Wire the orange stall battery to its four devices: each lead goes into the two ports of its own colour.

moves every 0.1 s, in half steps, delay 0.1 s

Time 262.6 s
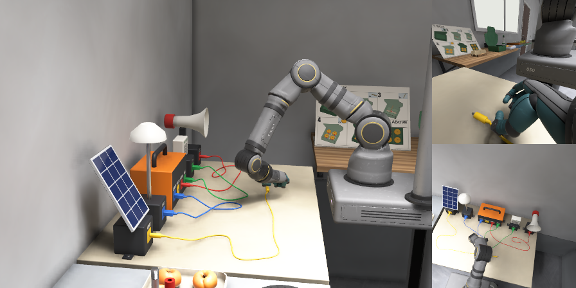C514 R549638648496571571600500506010t515523591i515556592m506536563e567546637

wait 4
R494504508500502500500
R488508516500506500500
R481516526502510499500
R480522531502512499500
R483528526500510500500
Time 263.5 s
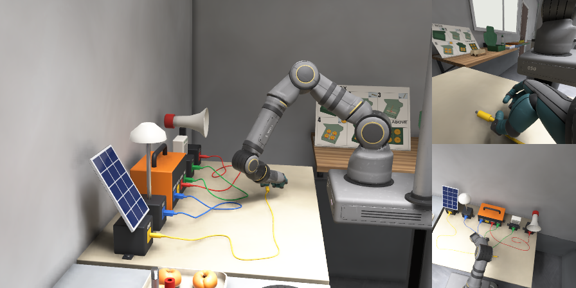C514 R548639650498571571600500503010t515523591i515556592m506536563e566548638

R490528515
R496524507
R499518502500500500500
hold
hold
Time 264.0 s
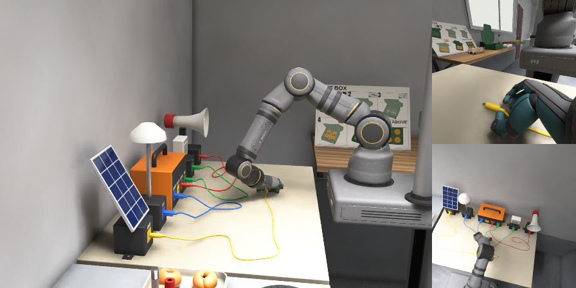C514 R546644654501571571600500498010t515523591i515556592m506536563e563553640

R501500502
hold
hold
R500500500
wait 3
R500502500t500501500i500497500
R500504500t500503500i500495500
Rt500503500i500494500
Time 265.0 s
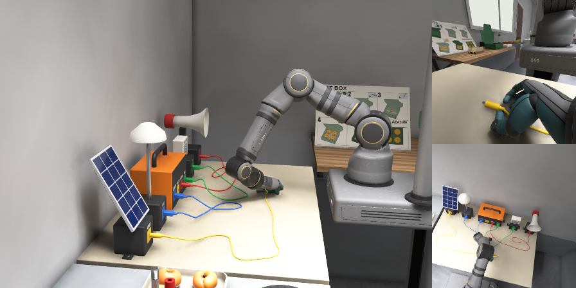C514 R546645654501570571600500498010t515523591i515555592m506536563e563554639

Rt500504500i501494500
Ri501494500
Ri501494500
Rt500502500i501494499
Rt500503500
